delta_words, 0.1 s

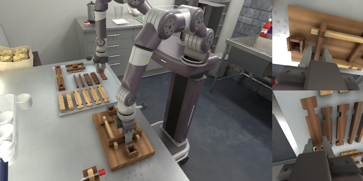R -235 611 1088, -11 99 0, -88 -10 -45, 31. L -20 606 502, 1 100 1, -42 0 91, 36. Base. Camera 673, 2 58 81, 100 -4 0

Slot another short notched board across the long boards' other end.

R right 11 up 18 near 51 tipnear 2 ccw 6 tipleft 11 close 31 L right 1 up 17 tipaway 0 B500500500
